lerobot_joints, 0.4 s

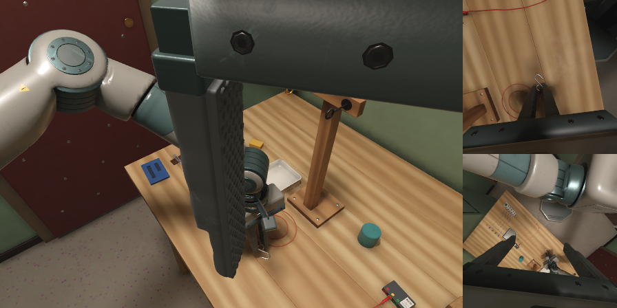R joints -1 132 57 124 -25 98 -117, 258 -255 1367, 0 0 -100, 0 100 0, 128. L joints 101 -7 -129 86 -72 46 -51, 551 -132 845, 0 -10 -100, -72 69 -6, 17. Torso joints 732. Camera 182 -219 1520, 67 26 -69, 32 -95 -5
{"right_j1.pos": -0.7, "right_j2.pos": 131.9, "right_j3.pos": 57.0, "right_j4.pos": 124.3, "right_j5.pos": -24.9, "right_j6.pos": 97.5, "right_j7.pos": -117.0, "right_grip.pos": 100, "left_j1.pos": 100.5, "left_j2.pos": -7.2, "left_j3.pos": -128.6, "left_j4.pos": 85.9, "left_j5.pos": -72.4, "left_j6.pos": 46.4, "left_j7.pos": -50.6, "left_grip.pos": 13, "t1.pos": 731.8}

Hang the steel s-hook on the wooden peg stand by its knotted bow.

{"right_j1.pos": -0.7, "right_j2.pos": 131.8, "right_j3.pos": 57.0, "right_j4.pos": 124.3, "right_j5.pos": -24.9, "right_j6.pos": 97.6, "right_j7.pos": -117.1, "right_grip.pos": 100, "left_j1.pos": 102.2, "left_j2.pos": 2.9, "left_j3.pos": -125.0, "left_j4.pos": 94.1, "left_j5.pos": -73.3, "left_j6.pos": 33.3, "left_j7.pos": -41.3, "left_grip.pos": 0, "t1.pos": 731.6}
